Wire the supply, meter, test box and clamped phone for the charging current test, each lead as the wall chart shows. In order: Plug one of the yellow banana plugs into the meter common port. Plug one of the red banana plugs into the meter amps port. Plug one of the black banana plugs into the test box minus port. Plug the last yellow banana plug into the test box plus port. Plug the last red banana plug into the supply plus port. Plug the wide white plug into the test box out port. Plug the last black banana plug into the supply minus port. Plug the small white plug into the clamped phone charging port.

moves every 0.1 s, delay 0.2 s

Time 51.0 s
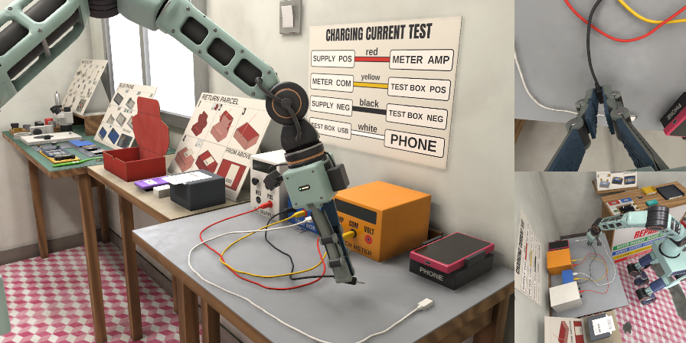C515 R532584424532594487541499591010e436471442

R474499550500485501500
R474500549500483501500
R473500550500481500500
R473500551501480500500
R474501550500480500500
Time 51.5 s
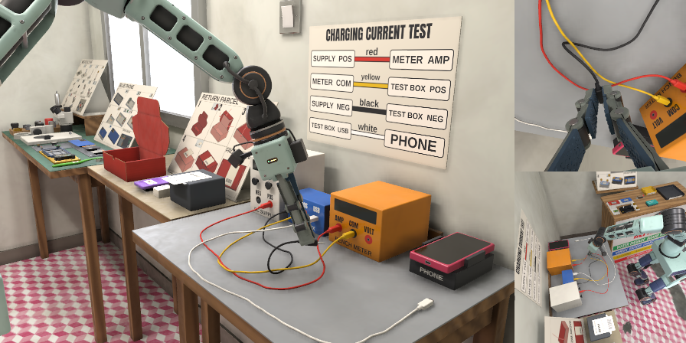C515 R518581450534594494517501599010e421467447

R474501549500480501500
R473500550501480501500
R474500550501480500500
R474500550501480500500e492500504
R473500550500480500500
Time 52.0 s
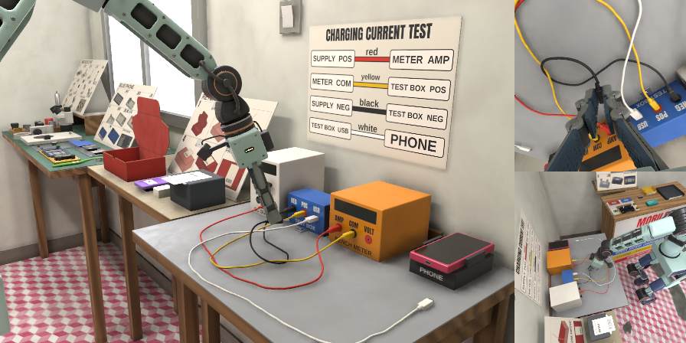C515 R504581477534594507479500598010e414464447

R473500549500482500500
R475501549501484500500
R478503547501485501500
R488507540500487501500
R498511530500491500500
